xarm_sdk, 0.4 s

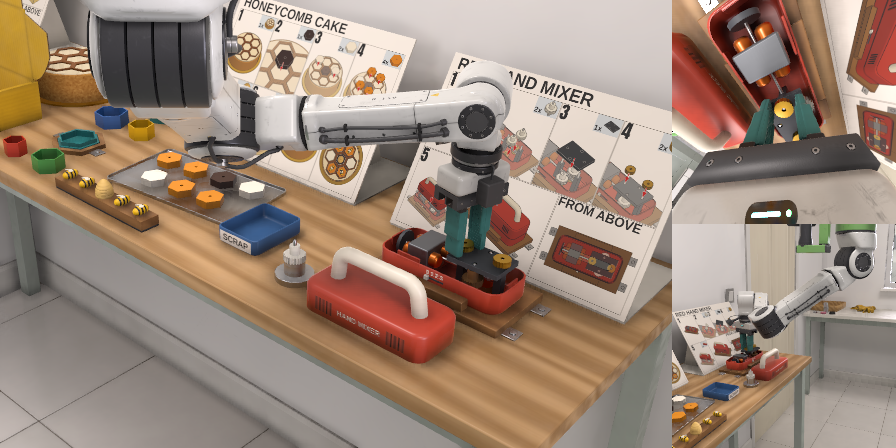R 817 -43 86, 0 0 -100, 97 -24 0, 32. Base. Camera -162 -635 722, 67 57 -48, 66 -75 3
arm.set_servo_cartesian([816.9, -43.3, 86.1, -179.9, -0.1, 76.1])
arm.set_gripper_position(287)
base.move(0.0, 0.0, 0.0)

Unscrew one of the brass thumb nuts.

arm.set_servo_cartesian([816.5, -42.9, 87.1, -180.2, 0.1, 25.4])
